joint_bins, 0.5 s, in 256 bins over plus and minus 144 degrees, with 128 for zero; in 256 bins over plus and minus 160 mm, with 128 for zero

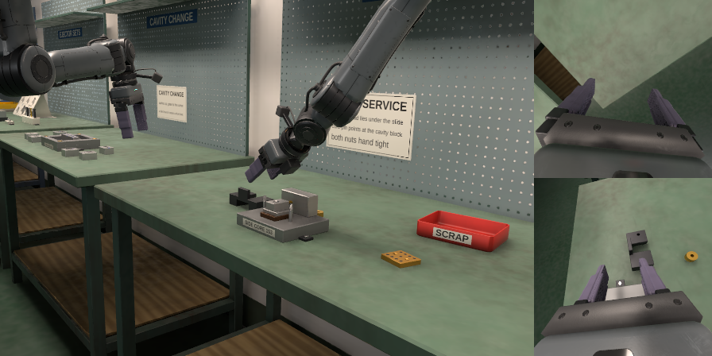R joints 25 68 -104 107 24 1 -139, 279 -226 109, 49 61 -62, 78 -63 0, 56. L joints -4 -5 -7 107 13 -97 87, 426 164 179, 11 -14 -98, -99 -6 -10, 94. Torso joints 649. Base. Camera -834 -458 336, 96 19 -20, 20 -98 2

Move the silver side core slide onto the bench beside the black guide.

121 133 125 126 136 136 126 151 128 128 128 128 128 128 128 255 128 128 128 128
